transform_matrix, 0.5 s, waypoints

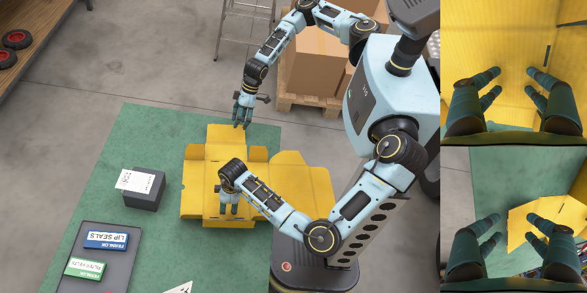R 434 -184 52, 18 34 -92, -13 94 32, 41, tips 19 -29 131, 19 28 131, -19 28 131, -19 -28 131. L 462 162 21, 1 -12 -99, -6 99 -12, 40, tips 19 28 131, 19 -28 131, -19 -28 131, -19 28 131. Base. Camera 511 811 1135, -1 -62 -78, -100 -6 6
right matrix: -0.976 -0.127 0.176 0.434 -0.061 0.938 0.340 -0.184 -0.208 0.321 -0.924 0.052; gripper: 0.041; thumb: 0.019 -0.029 0.131; index: 0.019 0.028 0.131; middle: -0.019 0.028 0.131; ring: -0.019 -0.028 0.131
left matrix: -0.998 -0.059 0.007 0.462 -0.059 0.991 -0.123 0.162 0.000 -0.124 -0.992 0.021; gripper: 0.040; thumb: 0.019 0.028 0.131; index: 0.019 -0.028 0.131; middle: -0.019 -0.028 0.131; ring: -0.019 0.028 0.131
base: 0.000 0.000 0.000

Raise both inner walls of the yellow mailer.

right matrix: -0.977 -0.095 0.191 0.436 -0.062 0.983 0.172 -0.170 -0.204 0.156 -0.966 0.027
left matrix: -0.998 -0.059 0.008 0.461 -0.059 0.988 -0.140 0.163 0.001 -0.140 -0.990 0.014; gripper: 0.043; thumb: 0.019 0.032 0.132; middle: -0.019 -0.029 0.131; ring: -0.019 0.033 0.132
